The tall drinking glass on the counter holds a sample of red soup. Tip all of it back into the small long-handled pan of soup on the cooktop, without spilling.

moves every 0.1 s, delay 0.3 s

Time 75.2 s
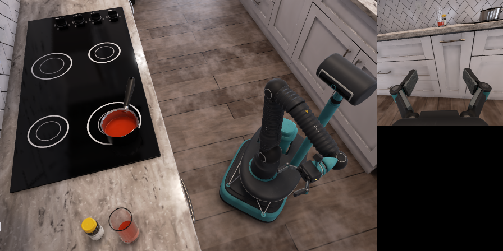C554 R594742359408507462462507592096e602727465

hold
R500498500
R500492500e500492500
R500484500e500483500
R500477500e500478500
R500473500e500479501
R500475500e500480501
R500479500e500480500
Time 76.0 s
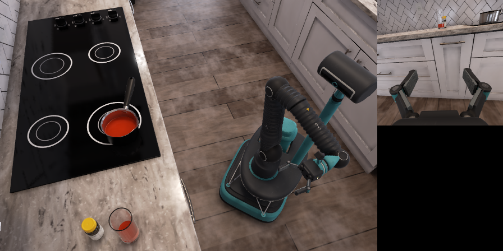C554 R594738359408507462463508592096e602723465

R500481500e500479500
R500480500e500479500
R500479500e500479500
R500479500e500479500
R499482500e500479500
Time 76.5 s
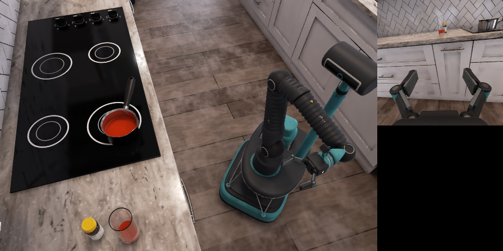C554 R594725359408507462463507592096e602712465

R499489500e500482500
hold
hold
hold
hold
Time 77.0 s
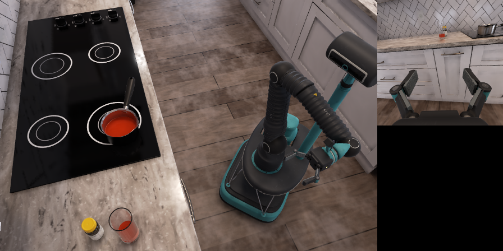C554 R594717359408507462462507592096e602702465

hold
R496498499497500498500
R490496498494501496500
R480492495488502493500
R471489492482502489500
R462486490477503486500
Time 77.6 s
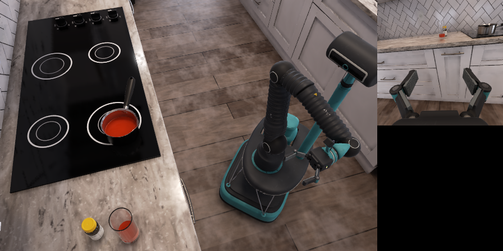C554 R594717359408507462463509592096e602701466

R457484489475503485500
R456483488473503484500
R456483488472503484500
R455483487472503484500
R455483488472503484500
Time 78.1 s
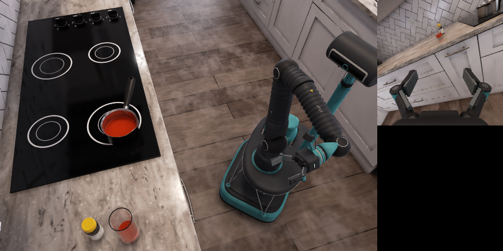C554 R577711355408514463473546585096e608702470

R455484488472503484500
R455484488472503485500
R455485488471503485500
R455485488471503485500
R454485488472503485500
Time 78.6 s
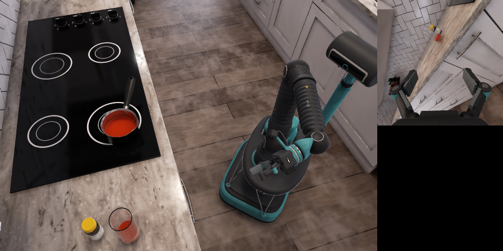C554 R556703349411521460495583556096e618701466

R454486488472503485500
R455487488472503484500
R455488488472504484500
R455489488472504484500
R455491488472504484500
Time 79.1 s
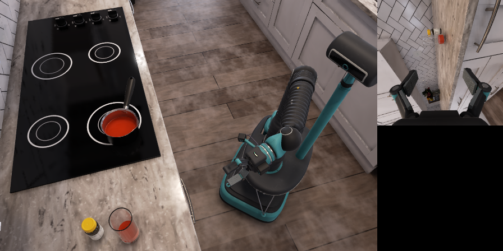C554 R529695342415525453526596503096e620699454

R456491488473504483500
R456493487473504483500
R456494487473504483500
R456496487474504482500
R457499486475504482500
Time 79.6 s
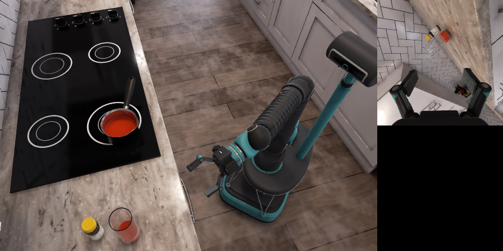C554 R506689335419525446552573456096e612698439

R459503484475504483500
R465505484478503485500
R471506487481502488500
R481506490487501492500
R488505494492500496500
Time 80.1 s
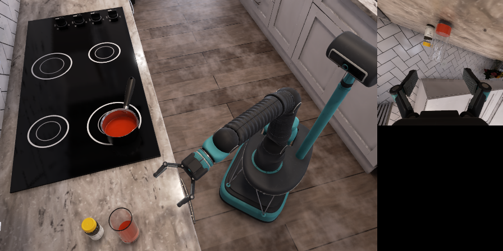C554 R483688327424525440565525428096e596701425

R496501497496500498500
R498501499
hold
hold
R496502497
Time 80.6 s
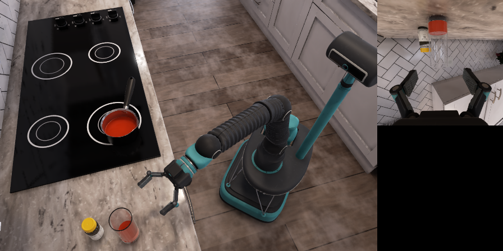C554 R474691323426523437565500424096e588704420

R490505492
R480511484
R473514479
R470515476500500501500
R472511477
